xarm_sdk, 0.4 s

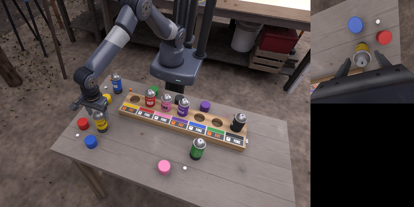R 602 -168 114, 0 0 -100, 1 -100 0, 74. Base. Camera 1019 262 820, -62 -23 -75, -37 93 2
arm.set_servo_cartesian([602.4, -167.6, 113.8, 179.9, 0.1, 0.3])
arm.set_gripper_position(572)
base.move(0.0, 0.0, 0.0)

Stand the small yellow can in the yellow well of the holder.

arm.set_servo_cartesian([602.4, -167.6, 103.7, 179.9, 0.1, 0.3])
base.move(0.1, 0.1, 0.0)
